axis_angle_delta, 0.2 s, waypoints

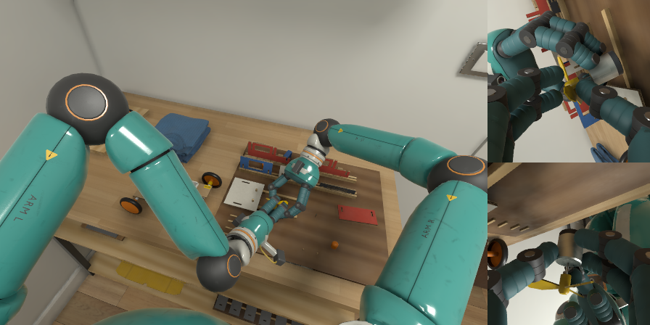R 439 -184 80, -61 51 -61, -71 -69 12, 15, tips 0 -17 145, 12 13 145, -12 17 146. L 419 -169 114, 78 -47 -40, -15 48 -86, 10, tips 0 15 145, 12 -12 146, -12 -12 146. Base. Camera 63 -92 621, 71 0 -71, 3 -100 3

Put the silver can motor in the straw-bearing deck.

right position: 0.0 0.0 0.0; gripper: 0.1; thumb: 0.0 0.4 -0.1; index: 0.0 0.0 0.0; middle: 0.0 -0.8 -0.3
left position: 0.0 0.0 0.0; gripper: 1.3; thumb: 0.0 0.1 0.0; index: 0.0 -0.2 0.0; middle: 0.0 -0.2 0.0
base: 0.0 -0.1 0.0
